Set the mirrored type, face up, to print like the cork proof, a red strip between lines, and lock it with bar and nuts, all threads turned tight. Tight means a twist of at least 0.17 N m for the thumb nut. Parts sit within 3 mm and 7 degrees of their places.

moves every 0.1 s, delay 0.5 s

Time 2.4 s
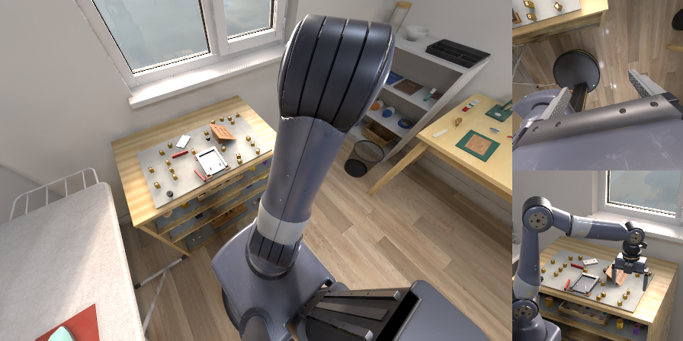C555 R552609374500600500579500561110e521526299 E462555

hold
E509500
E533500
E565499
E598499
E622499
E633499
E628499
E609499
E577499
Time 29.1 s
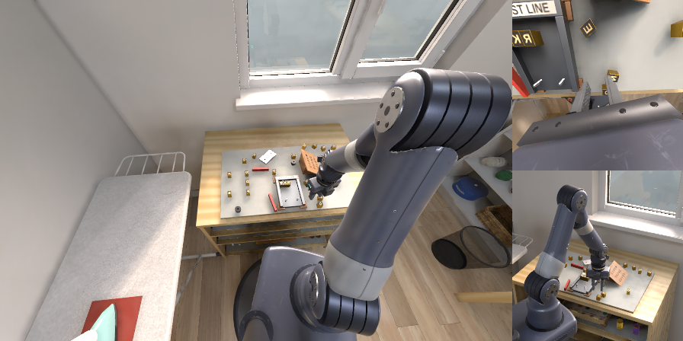C555 R564670335500600500598500522030e556536296 E515555

R500502498
R501505495
R501508493
R501508494
R501506496
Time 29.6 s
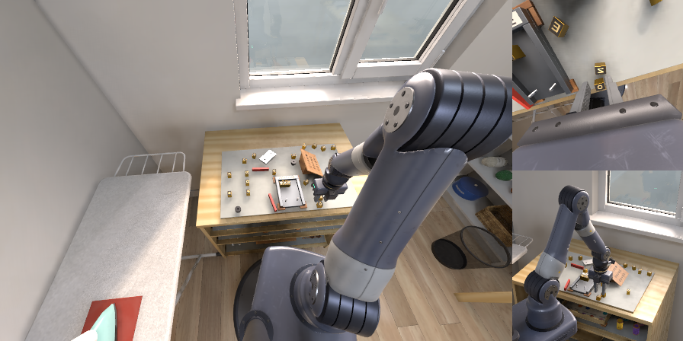C555 R567670333500600499600500506030e558536296 E515555

R500503498501500500482
R500502500
hold
hold
R500499499
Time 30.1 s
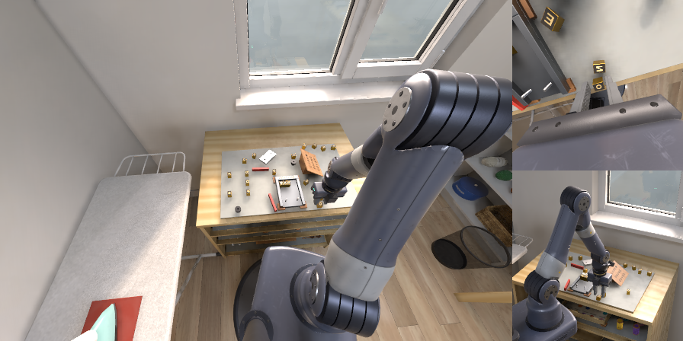C555 R568674330500600499600500506030e559537298 E515555

R500495499500500500491
R499490500500501500500
R495483505500509500500
R489478511500521500500
R480483518500536500500
R473491524500549500500
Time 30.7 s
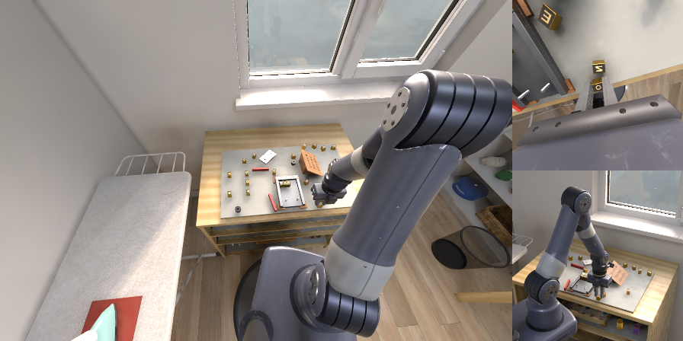C555 R568674330500600500600500506019e559537297 E515555

R470495528500555500500
R469496528500556501500
R470496526500555501500
R473496524500550500500
R480497518500538500500
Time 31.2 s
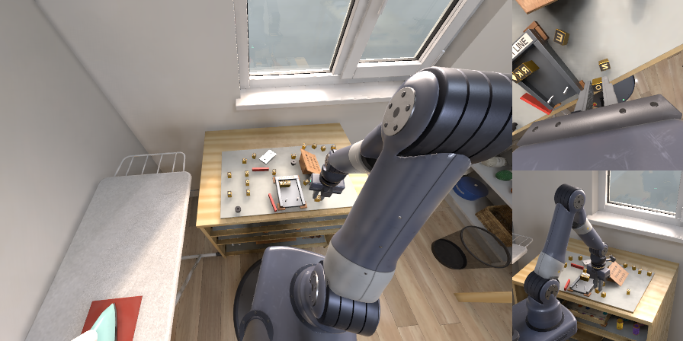C555 R561666337501600500594499466019e552534294 E515555

R488498511501524500500
R495499504501512500500
hold
hold
hold
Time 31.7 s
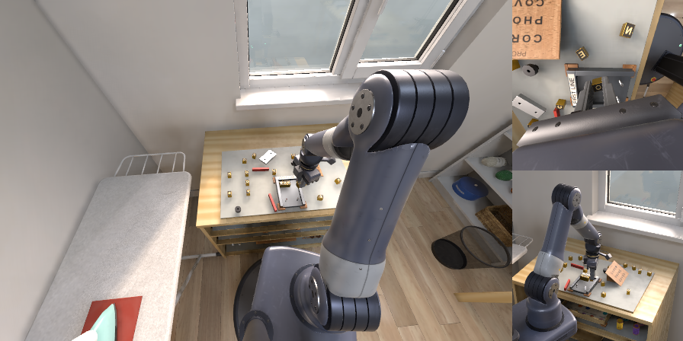C555 R545664351500600499525499403019e545538300 E515555

hold
R500505499
R500511499
R499513500
R499512500
R498509500
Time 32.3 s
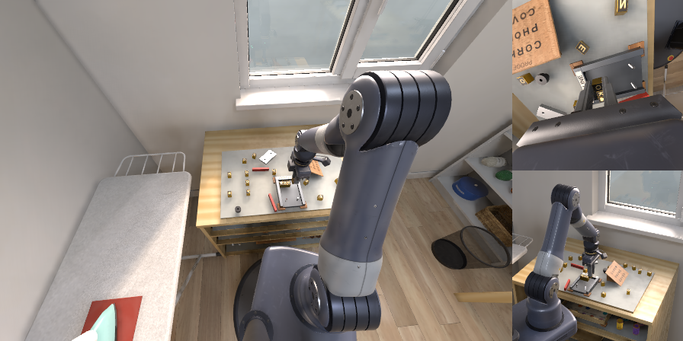C555 R543664353500600500509500400019e545538301 E515555

R498506501
R499504501
R500502501500500500510
R500500500500500501504
hold
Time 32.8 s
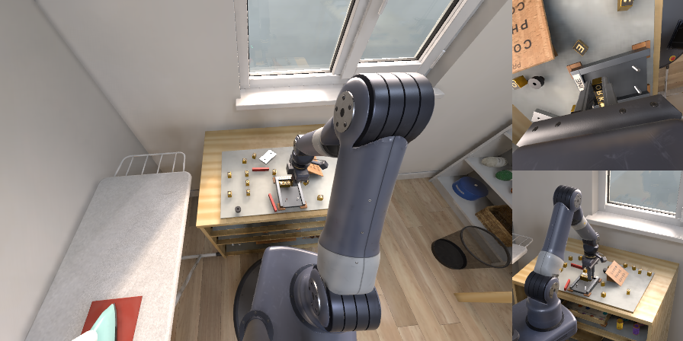C555 R542670353500600500510500400019e544541305 E515555

R500500499500500500500
hold
hold
R501499499
hold
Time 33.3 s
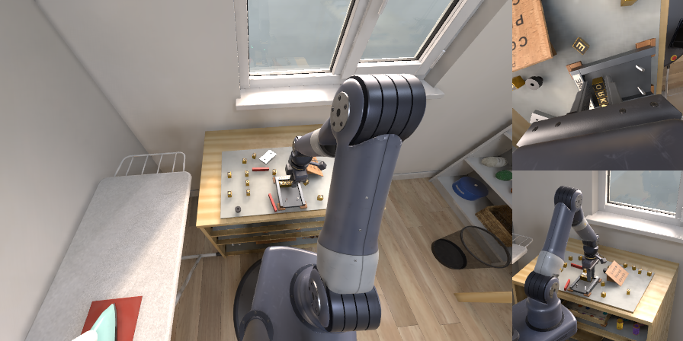C555 R542671354500600500510500400023e544542306 E515555

hold
R500494499
R499489500500501500500
R493489508500503500500
R485492517500505500500
R476497527500509500500
R472501532500511500507
R477506525500508500500
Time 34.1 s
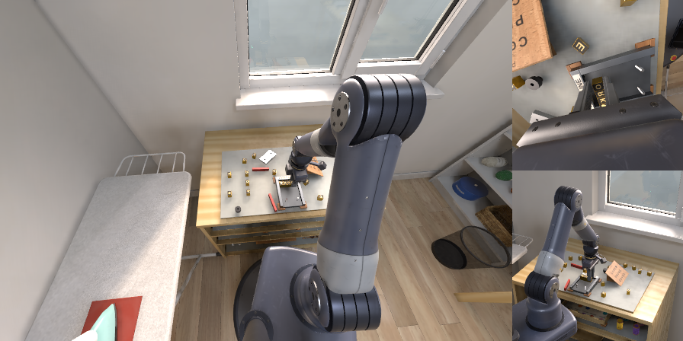C555 R542670353500600499509499400023e544541305 E515555

R487509514501505500500
R495506506
hold
hold
hold
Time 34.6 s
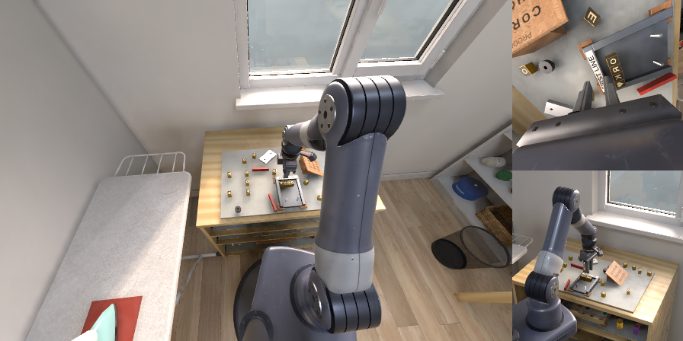C555 R531668366500600499495499400029e538546311 E515555

hold
hold
R494501502
R486503504
R484507505500501500500
R486509505
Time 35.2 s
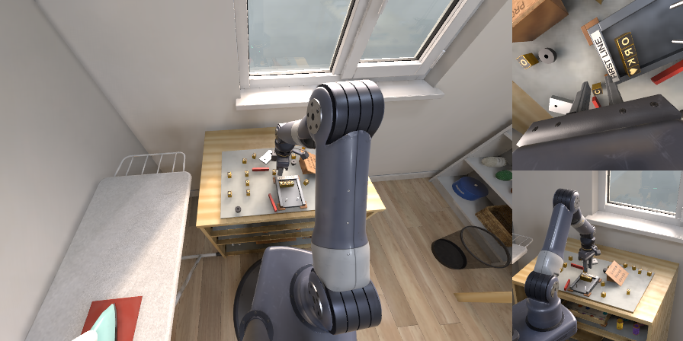C555 R529670369500600500492500400030e537548313 E515555

R492507502
R498503500500500501482
hold
R501500499500500500500
hold
R500499499
